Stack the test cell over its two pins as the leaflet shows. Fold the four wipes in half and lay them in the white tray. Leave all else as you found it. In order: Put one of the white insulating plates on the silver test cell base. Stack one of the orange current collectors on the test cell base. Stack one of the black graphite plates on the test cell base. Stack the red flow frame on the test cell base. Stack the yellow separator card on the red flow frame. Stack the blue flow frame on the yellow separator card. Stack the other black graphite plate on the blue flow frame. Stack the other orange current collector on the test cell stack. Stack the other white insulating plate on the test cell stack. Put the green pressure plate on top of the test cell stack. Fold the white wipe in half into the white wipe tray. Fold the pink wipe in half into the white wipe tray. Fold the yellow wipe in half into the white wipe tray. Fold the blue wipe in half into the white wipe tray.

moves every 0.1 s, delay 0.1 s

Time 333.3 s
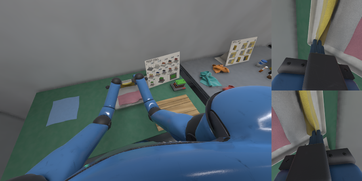C554 R498683410483582554475443578003e535642304 L454683397483582555525557422003e455633286 E483554

R503512490 L503511490
R503511490 L502512490
R503512490 L503511490
R503511491 L503511490
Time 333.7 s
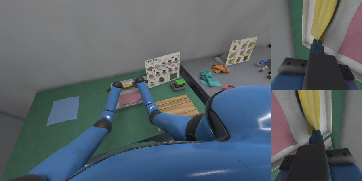C554 R499688406483582554475443578003e537645299 L455688393483582555525557422003e455636281 E483554

R503511491 L502511491
R502510492 L502510492
R502509492 L503509493
R502509493 L503508494
